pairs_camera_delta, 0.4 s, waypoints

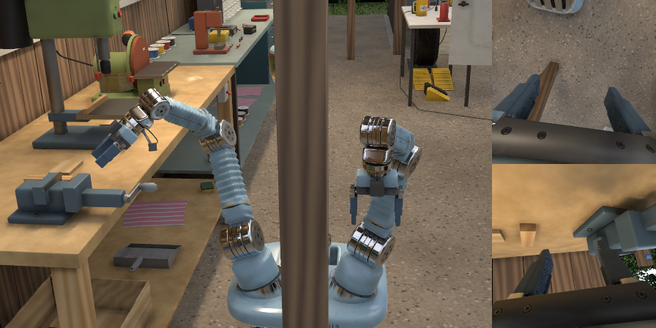R -425 -17 1899, -71 70 -4, 35 31 -88, 65. L 317 134 1601, 5 93 35, 99 1 -17, 94. Camera 1636, -4 -93 -35

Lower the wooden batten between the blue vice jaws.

R: position x=-64 y=+4 z=+66 rotation rx=+1.6 ry=+28.4 rz=+10.5 grip=-3 | L: position x=+0 y=+0 z=+0 rotation rx=+0.0 ry=+0.0 rz=+0.1
